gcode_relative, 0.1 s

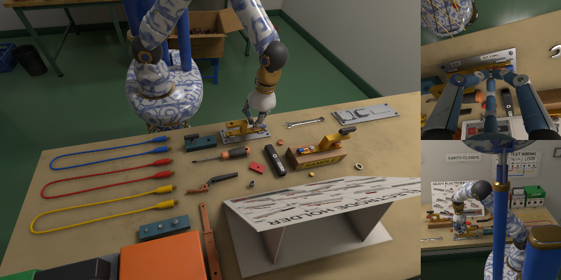R 360 340 56, 0 -1 -100, 68 74 -1, 8, tips 0 -12 146, 10 6 146, -10 6 147. Base. Camera 812 68 583, -61 14 -78, 22 98 1

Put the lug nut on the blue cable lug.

G91 G1 X0.0 Y0.2 Z-1.3 A0.0 B0.0 C1.2 S0.0
